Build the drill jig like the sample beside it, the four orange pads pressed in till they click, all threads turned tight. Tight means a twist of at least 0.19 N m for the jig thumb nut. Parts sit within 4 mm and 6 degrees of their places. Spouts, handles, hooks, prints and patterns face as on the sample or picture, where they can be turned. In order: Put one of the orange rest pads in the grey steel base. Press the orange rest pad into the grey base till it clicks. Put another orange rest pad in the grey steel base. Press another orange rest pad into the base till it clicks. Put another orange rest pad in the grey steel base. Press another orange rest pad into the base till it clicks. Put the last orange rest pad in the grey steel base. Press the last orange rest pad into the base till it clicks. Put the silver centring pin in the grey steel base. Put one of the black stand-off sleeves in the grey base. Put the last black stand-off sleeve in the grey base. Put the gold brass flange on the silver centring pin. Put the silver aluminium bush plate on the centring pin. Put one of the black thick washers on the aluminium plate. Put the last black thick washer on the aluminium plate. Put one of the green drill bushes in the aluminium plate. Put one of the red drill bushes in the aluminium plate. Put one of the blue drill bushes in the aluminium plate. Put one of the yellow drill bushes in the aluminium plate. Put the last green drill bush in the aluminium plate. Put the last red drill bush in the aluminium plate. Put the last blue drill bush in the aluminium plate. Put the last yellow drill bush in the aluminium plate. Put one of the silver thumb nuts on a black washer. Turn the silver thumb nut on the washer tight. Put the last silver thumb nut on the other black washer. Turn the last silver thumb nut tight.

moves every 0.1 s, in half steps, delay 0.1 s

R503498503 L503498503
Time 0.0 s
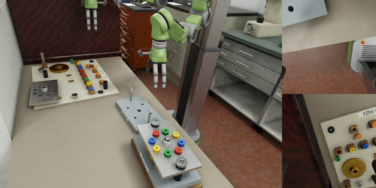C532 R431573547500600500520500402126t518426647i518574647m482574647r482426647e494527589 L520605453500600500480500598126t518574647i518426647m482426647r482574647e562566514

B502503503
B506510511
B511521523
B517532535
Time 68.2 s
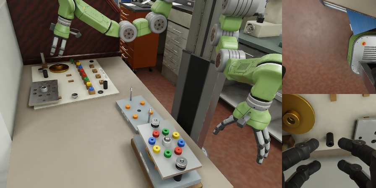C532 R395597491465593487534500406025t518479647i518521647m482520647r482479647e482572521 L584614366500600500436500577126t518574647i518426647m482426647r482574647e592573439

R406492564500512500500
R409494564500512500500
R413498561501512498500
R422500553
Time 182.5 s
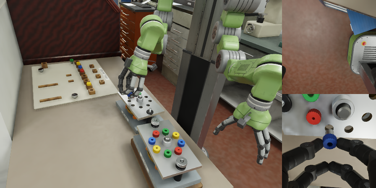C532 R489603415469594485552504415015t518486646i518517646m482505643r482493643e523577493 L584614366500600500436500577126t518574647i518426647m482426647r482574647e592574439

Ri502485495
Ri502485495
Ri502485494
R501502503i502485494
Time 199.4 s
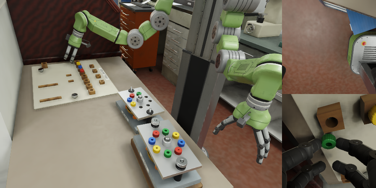C532 R395620532459591491521499402016t518484646i518516646m482509644r482490643e494586538 L584614366500600500436500577126t518574647i518426647m482426647r482574647e592574439

R502472501t500516493r500513494
R502466501t500514495i500480492m500491496r500509497
R502470501t500509497i500488496m500498500r500502500
R502480501t500507498i500490497m500500501r500500501
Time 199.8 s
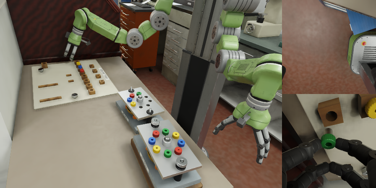C532 R395616532459591491521499402014t518484646i518515646m482505642r482494642e494585538 L584614366500600500436500577126t518574647i518426647m482426647r482574647e592574439

hold
hold
Rm500498499
R503496499
R508488493
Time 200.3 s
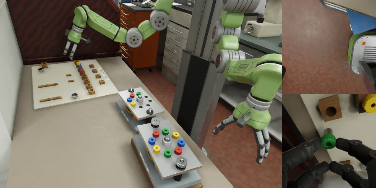C532 R395614532459591491521500402016t518484646i518516646m482507644r482493643e493584538 L584614366500600500436500577126t518574647i518426647m482426647r482574647e592574439

R518480480500502500500
R539476455
R562478431500504500500
R574480418500510500500t500508497i500488496m500497499r500503499
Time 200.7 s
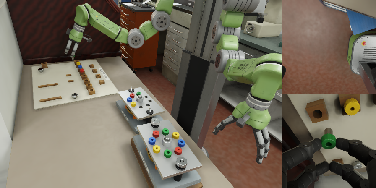C532 R400610526459591491520500402016t518484646i518516646m482507643r482493643e495585536 L584614366500600500436500577126t518574647i518426647m482426647r482574647e592574439

R577484412500516500500t500510496i500485494m500495497r500505497
R577486412501516498500t500512495i500483493m500492496r500507496
R577488412501514498500t500514494i500481492m500490495r500509495
R575490412500512500500t500515494i500479491m500489495r500511495
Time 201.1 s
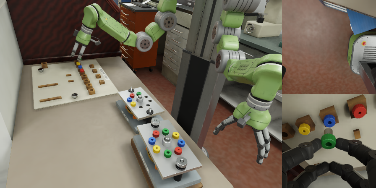C532 R416607508458591496510500400015t518484646i518516646m482506643r482494643e505588531 L584614366500600500436500577126t518574647i518426647m482426647r482574647e592574439

R576490410498512499500t500517493i500476489m500487493r500513494
R578488411498512499500t500516493
R577486412498512499500
R577488412499512497500r500512494
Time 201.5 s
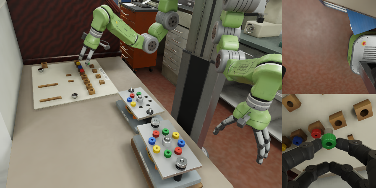C532 R431605489457590500501500400014t518485646i518516646m482505643r482494643e513588526 L584614366500600500436500577126t518574647i518426647m482426647r482574647e592574439

R575488412499512497500
R577488412500512500500
R577488412500512500500t500510496i500484494m500494498r500505498
R576488414498512499500t500512495i500481492m500492496r500507496
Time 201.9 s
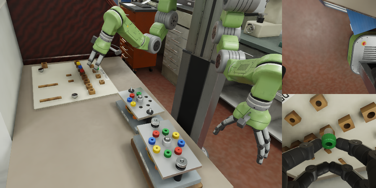C532 R447602471457590504492501400014t518485646i518516646m482505643r482494643e516586520 L584614366500600500436500577126t518574647i518426647m482426647r482574647e592574439

R574488413498512499500t500514494i500479491m500490495r500510495
R577488412498512499500t500509497i500486495m500496499r500503499
R576488414498512499500t500507498i500488496m500499500r500501500
R576488414498512499500t500506498i500490496m500499500r500499500
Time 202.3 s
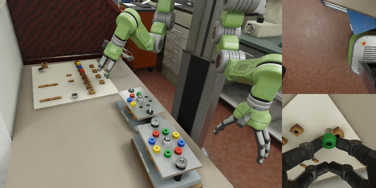C532 R463600453458590508483500401015t518484646i518516646m482506643r482494643e518582510 L584614366500600500436500577126t518574647i518426647m482426647r482574647e592574439

R576488414498512499500t500508497i500489496r500501499
R576486414498512499500t500509496i500487495m500497498r500503498
R576486414498512499500t500511496i500486495m500495498r500506498
R576488414498514499500t500512495i500484493m500493496r500507497
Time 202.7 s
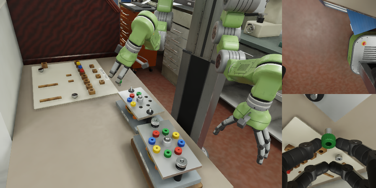C532 R478598434459590511474500404015t518484646i518516646m482506643r482493643e521574497 L584614366500600500436500577126t518574647i518426647m482426647r482574647e592574439

R575490416498516499500t500514494i500480491m500490495r500510495
R574496418498512499500t500515493i500478490m500489494r500511494
R570504420498508499500i500479491r500511495
R555516439498506499500
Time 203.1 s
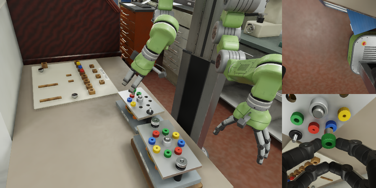C532 R494597416460590516464500407014t518485646i518515646m482505643r482494642e526564482 L584614366500600500436500577126t518574647i518426647m482426647r482574647e592574439

R536526461t500515493i500477490m500488494r500512494
R516528484t500516493
R504522497
R498512503498500499500t500513495i500480492m500491496r500509496
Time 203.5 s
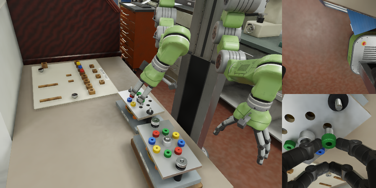C532 R501602408460590517462500407014t518485646i518515646m482505642r482494642e529563473 L584614366500600500436500577126t518574647i518426647m482426647r482574647e592574439

Rt500508497i500488495m500498499r500502499
R498498503498500499500t500506497i500490496m500500501r500500501
hold
Ri500490497m500499500
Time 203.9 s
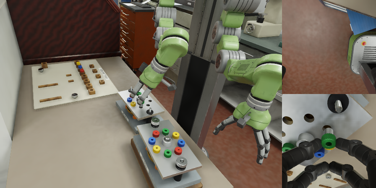C532 R500603408461591516462500408015t518484646i518516646m482507644r482493643e529564474 L584614366500600500436500577126t518574647i518426647m482426647r482574647e592574439

Rm500498499r500502499
hold
R502498505
R501498507
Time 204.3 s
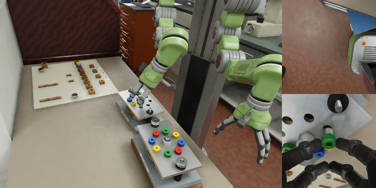C532 R500603408461591516462500408016t518484646i518516647m482506644r482493644e529564474 L584614366500600500436500577126t518574647i518426647m482426647r482574647e592574439

hold
hold
hold
R500502504501500503500
R500506504
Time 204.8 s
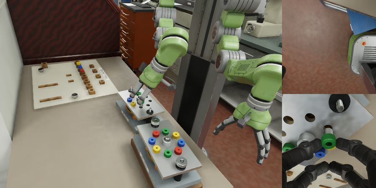C532 R500603409461591516462500408016t518484646i518516647m482506644r482493644e529565474 L584614366500600500436500577126t518574647i518426647m482426647r482574647e592574439

R500508504501500503500
R500506504
R503506504
R503504504
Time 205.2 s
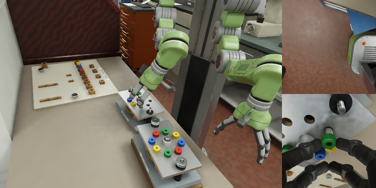C532 R500605409459590517462500408016t518484646i518516647m482506644r482493644e529566474 L584614366500600500436500577126t518574647i518426647m482426647r482574647e592574439

hold
hold
hold
R501504503
R501508503
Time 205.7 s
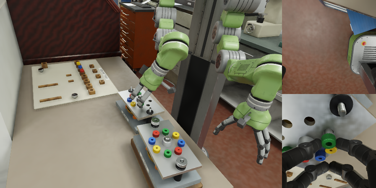C532 R500606409459590516462500408016t518484646i518516647m482506644r482493644e529566474 L584614366500600500436500577126t518574647i518426647m482426647r482574647e592574439

R500510504
R500508504t500505498i500491497m500499499r500501499
Rt500502500i500497499r500501500
R501498503t500499500i500501500m500501500r500499500
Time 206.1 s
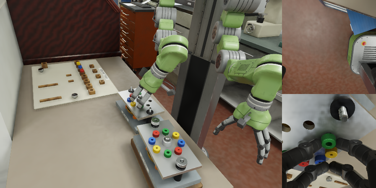C532 R500608409459590517462500407016t518484646i518516647m482507643r482493643e529567475 L584614366500600500436500577126t518574647i518426647m482426647r482574647e592574439

Rt500499500
R501496503t500498499i500502500m500502500r500498500
Rt500498500i500502500m500503500r500497500
R500494504t500497500i500503500m500504500r500496500
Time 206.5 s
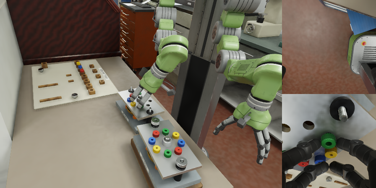C532 R500608409459590517462500408020t518482646i518518647m482508643r482491644e529567475 L584614366500600500436500577126t518574647i518426647m482426647r482574647e592574439

R500480504m500508502r500493502
R495464509500498500500t500499500m500509502r500492502
R479452525500494500500m500508502r500492502
R459452548500492500500t500498501i500502500m500508502r500492502
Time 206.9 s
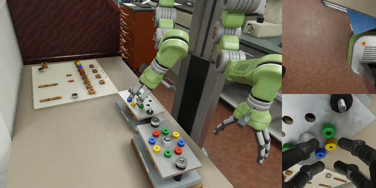C532 R500603410459590516463500407025t518480646i518521647m482516645r482484645e529566475 L584614366500600500436500577126t518574647i518426647m482426647r482574647e592574439

R441462568500486500500
R431478581500480500500
R425492588500478500500t500499500m500502500
R423500588502480501500
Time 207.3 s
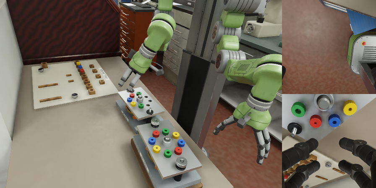C532 R488597423458590510474499403028t518478647i518522647m482522647r482478647e525568486 L584614366500600500436500577126t518574647i518426647m482426647r482574647e592574439

R421504587502480501500
R421508587503480499500
R422508589502482501500
R422506589502482501500
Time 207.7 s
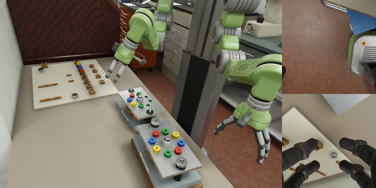C532 R471598440458590504488499401029t518477647i518522647m482523646r482478647e520576501 L584614366500600500436500577126t518574647i518426647m482426647r482574647e592574439

R422506589502482501500
R423506588502482501500
R425508588502482501500
R425506588500482500500
